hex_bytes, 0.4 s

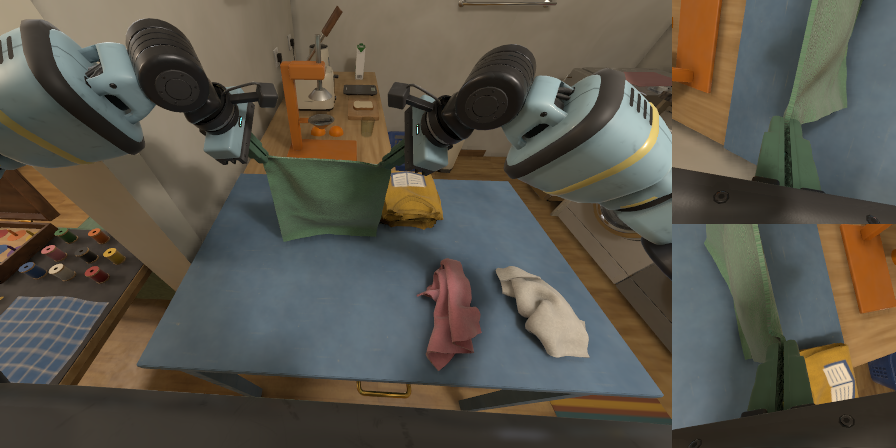R 108 261 405, -39 79 48, 6 -50 86, 3. L -152 255 417, 20 85 49, -5 51 -86, 2. Base. Head 3 48. Camera 1333, 0 74 67, 100 0 0

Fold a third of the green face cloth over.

7F2647823800800800FFF7F99C3827800800800FFF800800800800800
